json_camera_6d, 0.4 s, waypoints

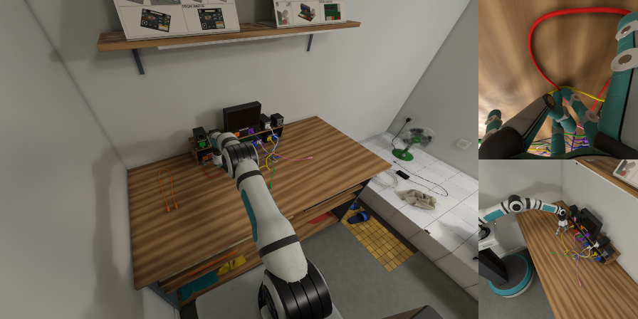R -102 51 1146, 9 62 78, 48 -72 51, 16, tips 0 28 100, 111 -37 130, 8 9 148, -5 5 147, -112 -36 130. Base. Camera 835, 0 -73 -68
{"arm": {"position": [-0.102, 0.051, 1.146], "rotation": [-0.875, -0.326, 0.357, 0.475, -0.715, 0.512], "gripper": 0.016, "thumb": [0.000, 0.028, 0.100], "index": [0.111, -0.037, 0.130], "middle": [0.008, 0.009, 0.148], "ring": [-0.005, 0.005, 0.147], "little": [-0.112, -0.036, 0.130]}, "base": [0.000, 0.000, 0.000]}

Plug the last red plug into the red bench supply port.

{"arm": {"position": [-0.103, 0.050, 1.145], "rotation": [-0.876, -0.326, 0.357, 0.475, -0.715, 0.513], "gripper": 0.002, "thumb": [0.000, 0.028, 0.100], "index": [0.111, -0.037, 0.130], "middle": [0.003, 0.007, 0.147], "ring": [-0.002, 0.008, 0.145], "little": [-0.112, -0.036, 0.129]}, "base": [0.000, 0.000, 0.000]}
